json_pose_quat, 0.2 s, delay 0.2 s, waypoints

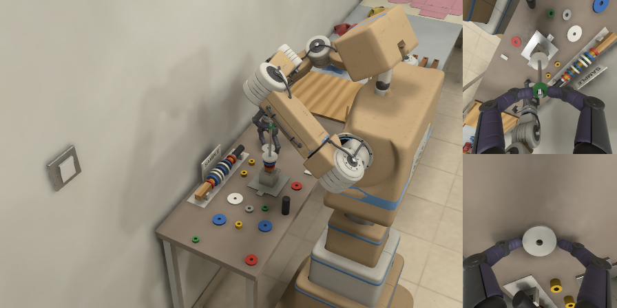R 452 -183 7, 0 0 -100, -87 50 0, 58, tips 0 -37 137, 0 37 138. L 366 -13 254, 10 -11 -99, 76 65 0, 17, tips 0 18 129, 0 -16 130. Base. Camera -219 1226 1275, 40 -66 -64, -87 -50 -2
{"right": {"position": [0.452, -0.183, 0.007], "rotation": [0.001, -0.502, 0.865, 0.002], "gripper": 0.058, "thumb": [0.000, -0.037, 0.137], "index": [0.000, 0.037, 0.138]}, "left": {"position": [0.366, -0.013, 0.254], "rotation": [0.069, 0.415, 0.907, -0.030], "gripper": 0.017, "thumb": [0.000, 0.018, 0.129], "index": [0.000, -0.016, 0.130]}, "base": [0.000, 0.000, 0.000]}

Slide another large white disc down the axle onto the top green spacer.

{"right": {"position": [0.451, -0.183, 0.005], "rotation": [0.003, -0.502, 0.865, 0.001], "gripper": 0.059, "thumb": [0.000, -0.037, 0.138]}, "left": {"position": [0.366, -0.013, 0.186], "rotation": [0.183, 0.409, 0.890, -0.084], "gripper": 0.002, "thumb": [0.000, 0.012, 0.126], "index": [0.000, -0.007, 0.126]}}
